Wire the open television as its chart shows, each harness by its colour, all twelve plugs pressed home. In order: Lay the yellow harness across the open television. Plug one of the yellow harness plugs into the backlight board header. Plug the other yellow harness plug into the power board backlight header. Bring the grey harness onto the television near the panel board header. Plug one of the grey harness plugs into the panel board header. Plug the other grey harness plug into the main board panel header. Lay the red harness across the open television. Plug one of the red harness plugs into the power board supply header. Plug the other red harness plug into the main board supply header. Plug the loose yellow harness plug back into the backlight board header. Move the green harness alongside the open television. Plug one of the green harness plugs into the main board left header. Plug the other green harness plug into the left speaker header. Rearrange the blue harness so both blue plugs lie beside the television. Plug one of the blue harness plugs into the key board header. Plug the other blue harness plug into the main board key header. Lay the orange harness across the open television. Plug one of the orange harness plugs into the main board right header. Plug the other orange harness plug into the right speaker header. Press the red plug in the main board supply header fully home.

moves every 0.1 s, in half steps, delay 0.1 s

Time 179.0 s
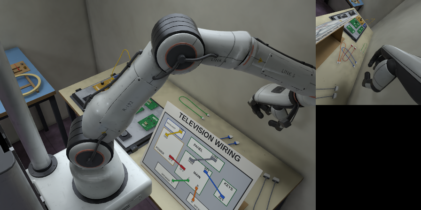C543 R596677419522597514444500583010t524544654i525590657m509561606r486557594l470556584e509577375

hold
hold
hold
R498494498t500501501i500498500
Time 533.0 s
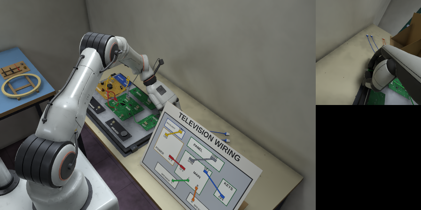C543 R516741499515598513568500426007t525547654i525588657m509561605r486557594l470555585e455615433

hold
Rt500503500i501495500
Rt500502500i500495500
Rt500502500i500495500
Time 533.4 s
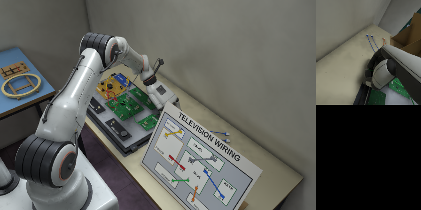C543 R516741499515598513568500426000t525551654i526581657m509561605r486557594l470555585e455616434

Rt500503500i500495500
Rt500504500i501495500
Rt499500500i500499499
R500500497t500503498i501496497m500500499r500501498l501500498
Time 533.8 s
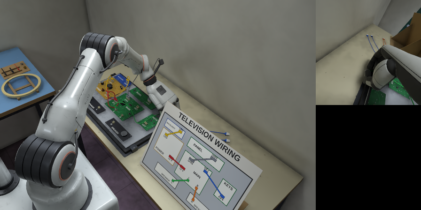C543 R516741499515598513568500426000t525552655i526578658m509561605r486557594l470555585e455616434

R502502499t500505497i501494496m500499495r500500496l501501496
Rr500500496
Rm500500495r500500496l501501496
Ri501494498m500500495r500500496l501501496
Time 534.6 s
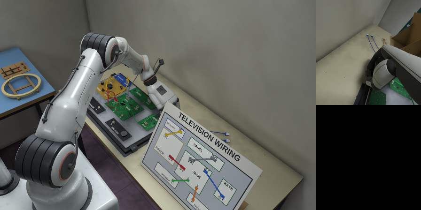C543 R517742499515598514568500426000t524552655i526578657m509561595r487558584l470557576e455616434

Rt500506498m500501497r499501497l500501498
Rt501507497m500501497r499501497l500501498
Rm500501497r500502498l500501498
Rt500506497m500502498r500502498
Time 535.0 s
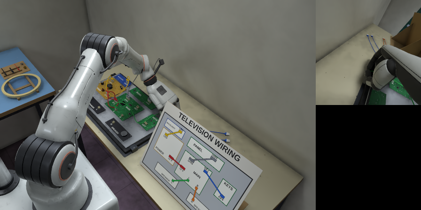C543 R517742499515598514568500426000t524552655i526578658m510563591r486559581l469559573e455616434

R503496500
R507496502r499502499
R509496505501496502500t501504498i501496497m500500501r499501500
R509498505500494503500t501503499i501496498m500499503r500500502l501499502
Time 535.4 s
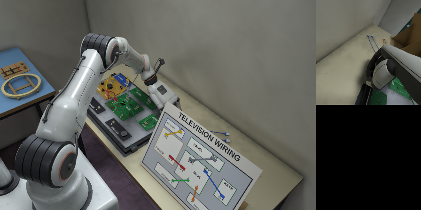C543 R518742500514598514569500427000t524552655i526578657m510564590r485561580l469559573e456617434

R509498505498494501500m500498504r500499504l501498503
R507502502m500499504r500499504l501498503
Rm500499503r500499503l501499503
hold
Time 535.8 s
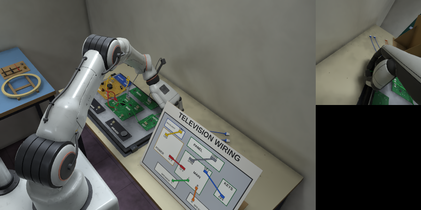C543 R519742501513598513570500429000t524552655i526578657m510562594r486559584l469557576e457618434

hold
Rt500502499i500498499
Rt500501500i500499500l500500499
Rt500499500i500501500r500500499
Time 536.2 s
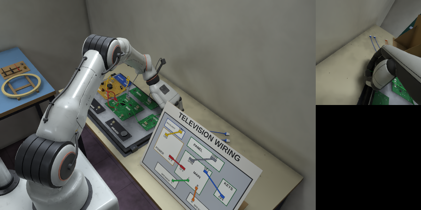C543 R519742501513598513570500429000t524552655i526578657m510562595r486559585l470557577e457618434

Rt500498500i500502500
Rt500497500i500503500
Rt500494500i499508500m500500503r500500503l500500502
Rt500497499i499507499m499501505l500500504
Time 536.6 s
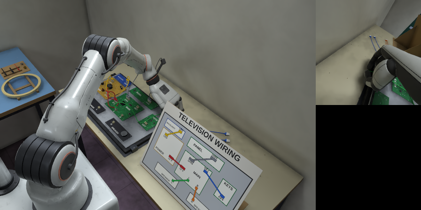C543 R519742501513598513570500429000t524550656i526580658m510562595r486559584l469557577e457618434

Rm499500508l500500504
Rm500499505r500500503
Rm500499504r500500503l501500502
Ri500499500m500500503r500500503l501500502
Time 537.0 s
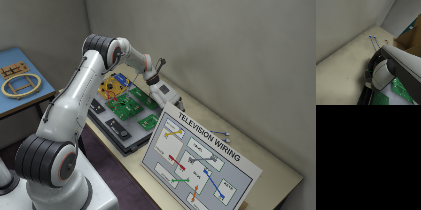C543 R519742501513598513570500429006t524547655i525587657m509561603r486559589l469557581e457618434

Rr500500503l501500502
Rr500499502l500499502
Rr500499502
Rl501499501
Rr500499501
Rr500499501
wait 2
R499498498501498502500
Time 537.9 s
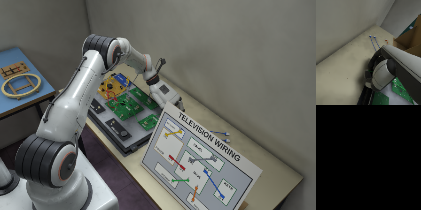C543 R519742501513598513570500429005t524547655i525586657m509561605r486557594l470555584e457618434

R496500498500498503500
R496502495
R496504495
R496504495
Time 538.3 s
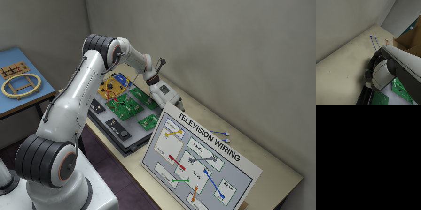C543 R518743501512598513571501430005t524547655i525586657m509561605r486557594l470555584e457618434

R497502497
R497502497
R500502497
R500502497
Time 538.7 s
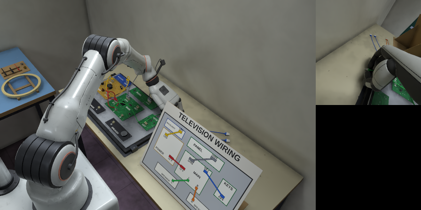C543 R518744501512598513571501430005t525547655i525586657m509561605r486557594l470555584e457618434

R500496497
hold
R497496497
Rt499500500
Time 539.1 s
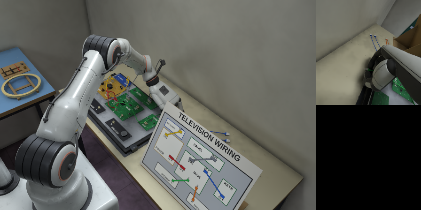C543 R518744501512598513571501430005t525547655i525586657m509561605r486557594l470555584e457618434

hold
hold
hold
R500500497504504502500
R502500499505506503500
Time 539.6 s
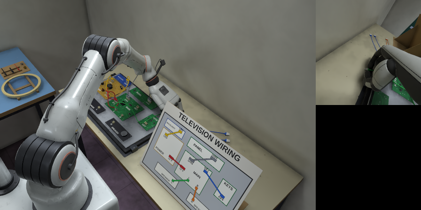C543 R518744501512598513571501429005t525547654i525586657m509561605r486557594l470555584e457618434

R500502497
R499502498
R500498497
hold
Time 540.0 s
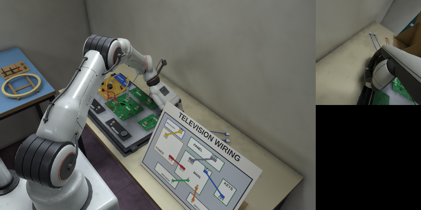C543 R518744501511598515569503428005t524547654i525586657m509561605r486557594l470555584e457618434

hold
R499498498
Rr499500500
hold
Rt500501500i500499500
Rt500505500i500495500
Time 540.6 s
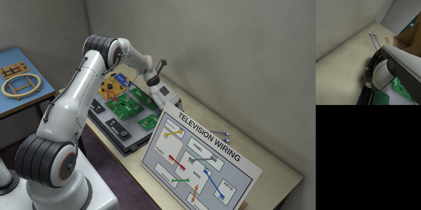C543 R518744501511598515569503428005t524547654i525586657m509561605r485557594l470555584e457618434

R502498499
Rt500504500i500495500r501500500
Rt500503500i501494500
Rt500498500i500499499
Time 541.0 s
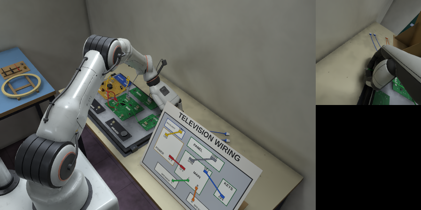C543 R518744501511598515569503428000t524552655i526581658m509561605r486557594l470555584e457618434

Rt501502499i501496498m500500499r500500499l500500499
Rt501505498i501494497m500500496r500500496l500501497
Rt501507497i501493497m500499495l501501496
R499498498m500500495r500500496l501501496
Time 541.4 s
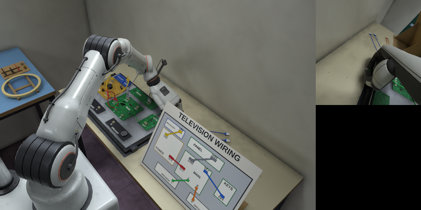C543 R518744501511598515569503428000t524552654i526579657m509561602r486557590l470556581e457618434

Rm500500495r500500496l501501496
Rm500500495r500500496
Rm500500496r500501496l500501497
Rm500500496r499501496l500501497
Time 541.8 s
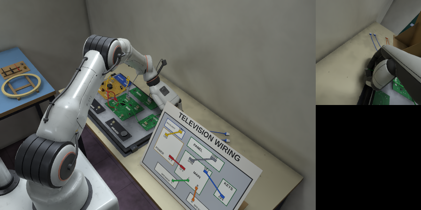C543 R518744501511598515569503428000t525553654i526579657m509561596r486557586l470557578e457618434

Rm500500496r499501496l500501497
hold
Rm500501497r500501497l500501497
hold
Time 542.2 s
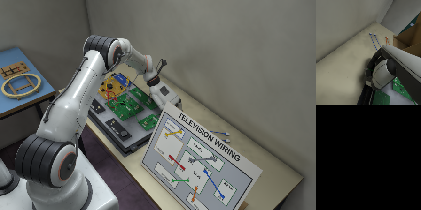C543 R518744501511598515569503428000t525553654i526579657m509561591r486558582l469559574e457618434

Rm500502498r500502498
Ri501494497
R502494499t501507497i502492496r499502499
R502488499t501508497m500501499r499502499
R503478497
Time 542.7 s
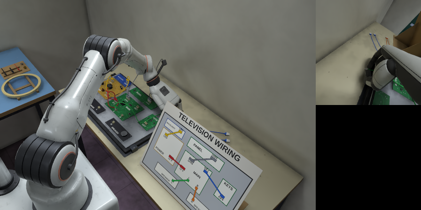C543 R518743501511598515569503428000t525553654i526579657m509563589r486560579l469559572e457618434

R502468496
R504460492500494497500
R505454491500486494500
R504450486501478492500
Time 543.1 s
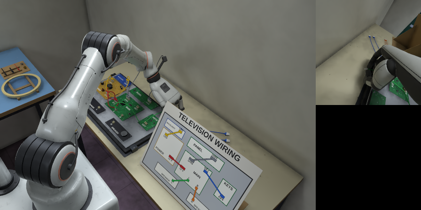C543 R519736500512598516571502430000t524553654i527579657m509564589r485561579l469559572e456610431

R505450481501470492500
R501450476499460490500
R494448471500450487500
R483446470500446487500
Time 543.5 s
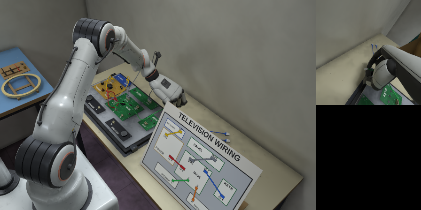C543 R520725497514597519588497452000t524553654i527579657m509564589r485561579l469559572e453594421

R473446471497446490500
R463448471495444488500
R454448473495444488500
R447450477495444488500
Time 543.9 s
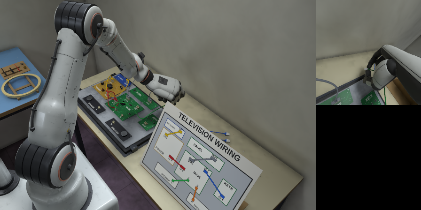C543 R513714491514596523599487494000t524553654i527579657m509564589r485561579l469559572e448578407

R442452481495444488500
R438454482495444491500
R438454482496446495500
R433458483495446497500
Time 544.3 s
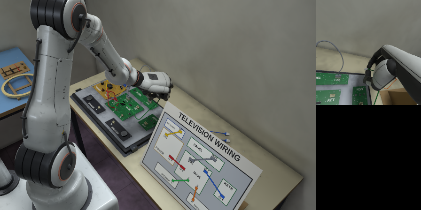C543 R499704487513596524591479536000t524553654i527579657m509564589r485561579l469559572e442567392

R429464487493448498500
R421470496492452499500
R413474505490454498500
R403478519488458495500
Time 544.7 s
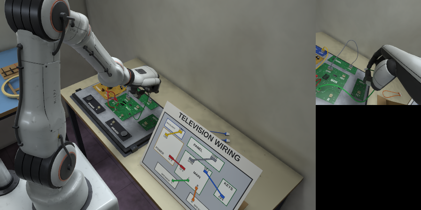C543 R482697485507597521570480569000t524553654i527579657m509564589r485561579l469559572e437562380

R397482529488462492500
R393482538490462488500
R392484536490462488500
R392488539490464488500
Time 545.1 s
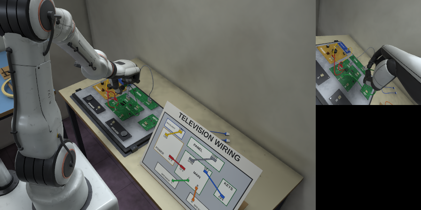C543 R459694491511598514544482588000t524553654i527579657m509564589r485561579l469559572e432561379

R395492543491464486500
R393500550491462484500
R397508555492462478500
R402516561492464475500
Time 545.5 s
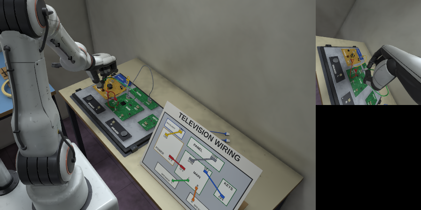C543 R436693500521597511516486598000t524553654i527579657m509564589r485561579l469559572e426564387

R406524566494464474500
R414528562497464474500
R421530556498466473500
R443532540501468473500
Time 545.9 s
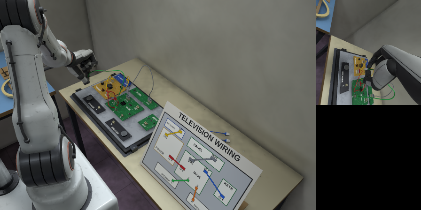C543 R416699514539591513487491599000t524553654i527579657m509564589r485561579l469559572e417572400

R467532523503470476500
R498532501505474478500
R524532482506476479500
R543536467509476479500
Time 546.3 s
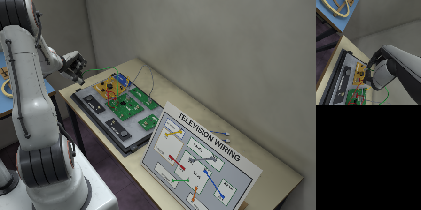C543 R412707517553582524465496593000t524553654i527579657m509564589r485561579l469559572e415576405

R552540456508476478500
R551542455506476479500
R544544456507474481500
R536546459506478485500
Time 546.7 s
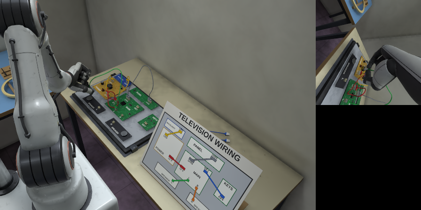C543 R423715509559571538448498585000t524553654i527579657m509564589r485561579l469559572e418577408

R529546466504484489500
R522540476503490495500t502508496
R517536483
R512524493
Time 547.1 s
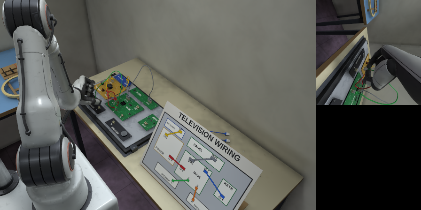C543 R428724503559566547439499579000t525553654i527579657m509564589r485561579l469559572e420581413

R506516495499500498500
R505508496
hold
hold
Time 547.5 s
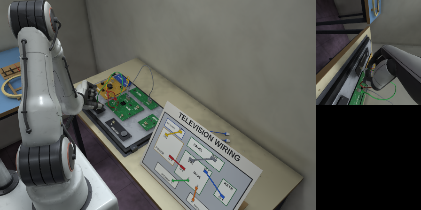C543 R430728502560565547438500579000t525553654i527579657m509564589r485561579l469559572e420584416

hold
hold
hold
R500500497505502503500t502509497i501491496
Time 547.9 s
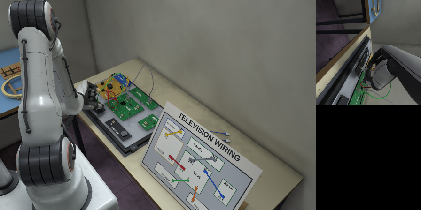C543 R430728502560565547438500579000t525553654i527579657m509564589r485561579l469559572e420584416

R500502497511506504500t502509496i501491495
R502504496513506503500i501490495
R502504496513506503500t502510496
R502506496
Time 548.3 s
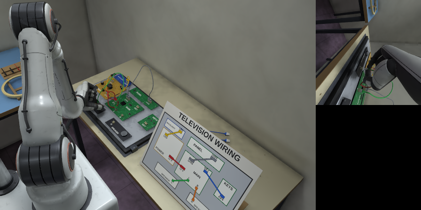C543 R430729502559564549441494580000t525553654i526579657m509564589r485561579l469559572e419586418

R500506497
hold
hold
hold
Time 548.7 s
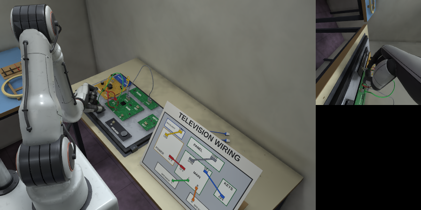C543 R430730502560563550442491581000t525553654i526579657m509564589r485561579l469559572e418588420

hold
hold
hold
hold
R500500500498496501500
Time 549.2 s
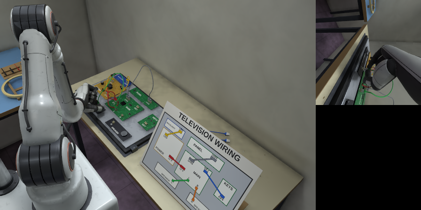C543 R430730502560563550442491581000t525553654i526579657m509564589r485561579l469559572e418588420

R500502500496490501500
R502502499
R503502497
R502504499
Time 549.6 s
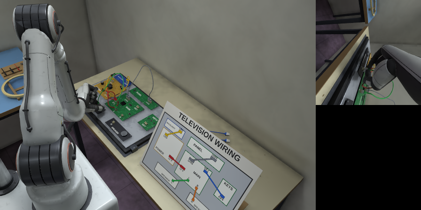C543 R430730502557564551439492579000t525553654i526579657m509564589r485561579l469559572e420588420

R502504499
R500504497
hold
hold
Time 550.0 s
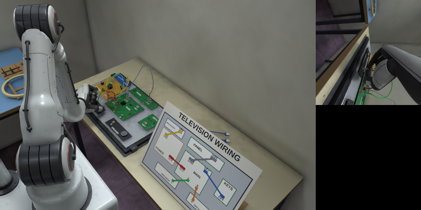C543 R430731502557564551439492579000t525553654i526579657m509564589r485561579l469559572e420588420

hold
R503498497
R503496497
hold
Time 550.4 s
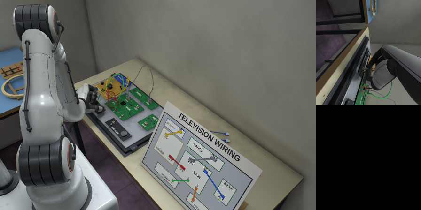C543 R430731502557564551439492579000t526553654i526579657m509564589r485561579l469559572e420588420

R502498496
R502500496
R500502497
hold
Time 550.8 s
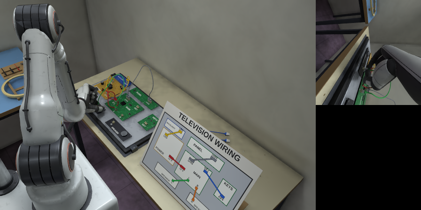C543 R430731502557564551439492579000t526553654i526579657m509564589r485561579l469559572e420588420

R500504497
R503504497
hold
hold
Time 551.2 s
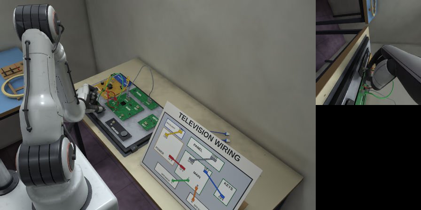C543 R430731502557564551439492579000t525553654i526579657m509564589r485561579l469559572e420588420

hold
R502504496503500500500t501510496i502488494
R502506496505500503500t501511495i502488493
R503508497504500505500
R506508498503500503500
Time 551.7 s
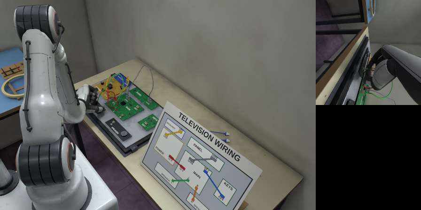C543 R430731502556564553439489578000t524554654i526579656m509564589r485561579l469559572e421589421

R505508496504500502500
R503508497504500502500
R503508497
R503508497
